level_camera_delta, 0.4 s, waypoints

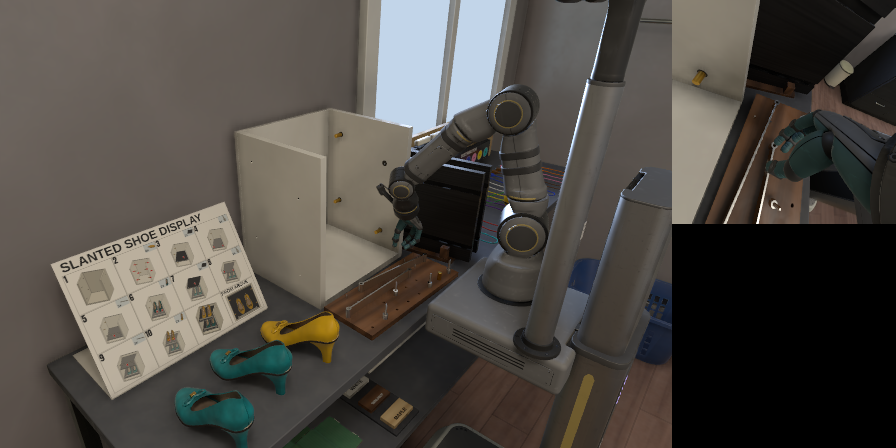R 189 642 1151, -35 93 4, 86 31 41, 22, tips 13 22 105, 20 57 105, 5 56 105. Base. Camera 773, 1 45 89, 100 -2 0

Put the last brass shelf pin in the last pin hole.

R617545501489539461501t500500500i500501500m500500500 B500500500
